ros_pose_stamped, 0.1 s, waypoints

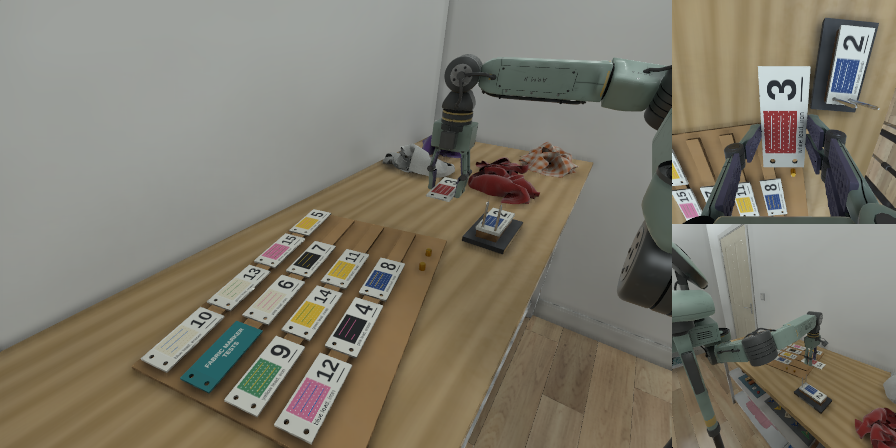R 642 -257 140, 0 0 -100, -99 -16 0, 55. Base. Camera 296 501 479, 59 -64 -49, -73 -68 0
pose: {position: {x: 0.6421, y: -0.2570, z: 0.1399}, orientation: {x: -0.760, y: 0.650, z: -0.003, w: 0.000}}
gripper: {position: 0.0551}
base: {forward: 0.0000, left: 0.0000, turn_left: 0.000}

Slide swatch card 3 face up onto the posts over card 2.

pose: {position: {x: 0.6170, y: -0.2809, z: 0.1456}, orientation: {x: -0.772, y: 0.636, z: -0.001, w: -0.001}}
gripper: {position: 0.0465}
base: {forward: 0.0001, left: -0.0003, turn_left: 0.000}
